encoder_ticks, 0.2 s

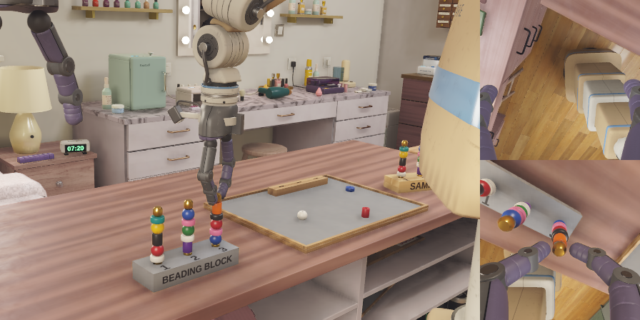R joints 103 5 -128 79 -56 19 -103, 440 -144 123, 0 0 -100, -2 -100 0, 19, tips 0 -18 146, 0 17 147. L joints 124 23 -122 78 -80 34 -131, 454 282 307, 0 0 -100, 0 -100 0, 126, tips 0 75 146, 0 -74 147. Torso joints 630. Base. Camera 95 687 410, 34 -91 -25, -93 -36 4
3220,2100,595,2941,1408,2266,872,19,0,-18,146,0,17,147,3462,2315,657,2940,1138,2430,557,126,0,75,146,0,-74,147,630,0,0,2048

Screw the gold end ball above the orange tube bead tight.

3220,2101,596,2941,1408,2266,872,10,0,-13,146,0,12,147,3462,2315,657,2940,1138,2430,557,126,0,75,146,0,-74,147,630,0,0,2048
